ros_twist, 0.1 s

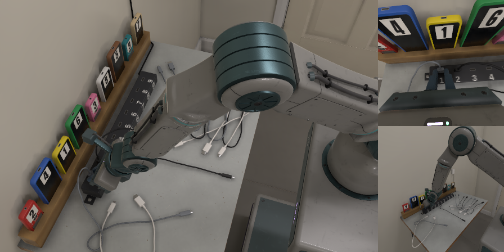R 643 166 53, 62 1 -79, 2 -100 0, 15. Base. Camera 281 528 891, 18 -55 -81, -95 -31 -1

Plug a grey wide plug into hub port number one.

twist: {linear: {x: -0.005, y: -0.002, z: 0.006}, angular: {x: 0.00, y: 0.00, z: 0.00}}
gripper: {position: 0.000}
cmd_vel: {linear: {x: 0.000, y: 0.000}, angular: {z: 0.00}}
